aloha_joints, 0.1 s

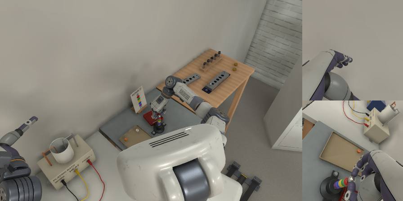R joints 5 56 9 65 91 -90 -94, 413 -557 116, 0 0 -100, 38 93 0, 4, tips 17 33 106, 19 59 108, 7 45 63, -10 43 56, -22 42 51. L joints 55 22 -33 129 13 -71 119, 556 25 621, 51 -86 -3, -85 -50 -16, 96, tips 15 12 123, 21 -106 124, 4 -106 125, -13 -107 122, -28 -104 102. Torso joints 900. Base. Camera 22 145 1098, 37 -58 -73, -85 -53 0
[0.952, 0.386, -0.575, 2.254, 0.219, -1.240, 2.069, 1.00, 0.015, 0.012, 0.123, 0.021, -0.106, 0.124, 0.004, -0.106, 0.125, -0.013, -0.107, 0.122, -0.028, -0.104, 0.102, 0.082, 0.982, 0.154, 1.142, 1.581, -1.568, -1.638, 0.04, 0.017, 0.033, 0.106, 0.019, 0.059, 0.108, 0.007, 0.045, 0.063, -0.010, 0.043, 0.056, -0.022, 0.042, 0.051, 0.900, 0.000, 0.000, 0.000]

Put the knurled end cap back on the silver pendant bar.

[0.952, 0.385, -0.576, 2.249, 0.219, -1.237, 2.068, 1.00, 0.015, 0.012, 0.123, 0.021, -0.106, 0.124, 0.004, -0.106, 0.125, -0.013, -0.107, 0.122, -0.028, -0.104, 0.102, -0.206, 0.918, 0.396, 1.390, 1.498, -1.256, -1.131, 0.00, 0.018, 0.038, 0.104, 0.020, 0.050, 0.103, 0.007, 0.045, 0.063, -0.010, 0.043, 0.055, -0.022, 0.042, 0.051, 0.900, 0.000, 0.000, 0.000]
